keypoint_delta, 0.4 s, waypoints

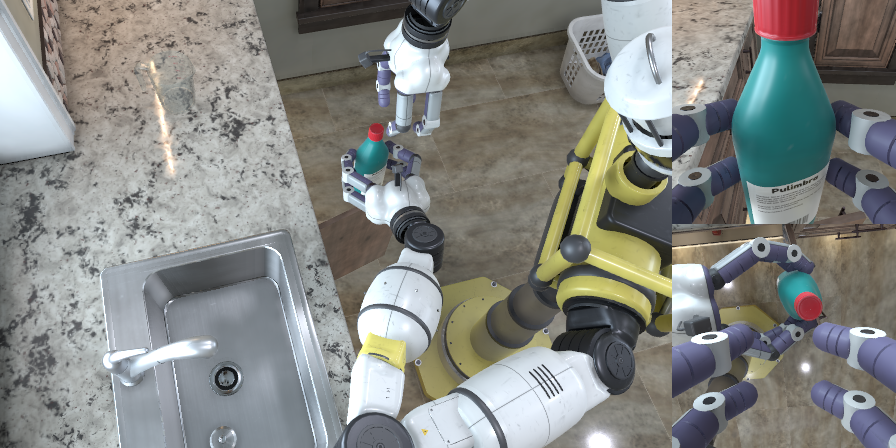R 210 1031 767, 0 100 0, -19 0 98, 51, tips 29 -38 235, 29 38 235, -29 38 235, -29 -38 235. L 174 1266 785, -26 40 88, 96 0 29, 70, tips 29 49 234, 29 -47 234, -29 -50 234, -29 51 234. Camera 2199, 6 90 43, 100 -7 0

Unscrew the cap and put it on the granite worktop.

R494518497478501495521501506t500499500i500500500m500500500r500500500 L494495478494487500520485515t500475493i500535489m500537489r500461488
